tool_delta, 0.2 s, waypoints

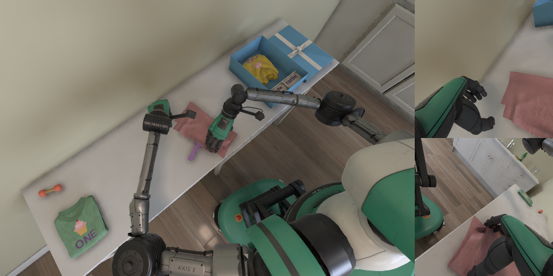R 65 745 262, 0 100 -1, -54 -1 -84, 96, tips 15 -11 123, 21 104 124, 4 110 125, -13 105 122, -27 100 105. L -150 671 327, 0 100 4, 25 4 -97, 46, tips 15 -16 125, 21 -77 126, 4 -78 125, -13 -78 122, -27 -80 109. Base. Camera 759, 1 94 34, 100 -1 0

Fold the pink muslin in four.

R499503492500500500494t500502501i499489504m500490502r500498500l499502499 L500499501500500502501t500500500i500500500m500500500r500500500l500499500 B500500500
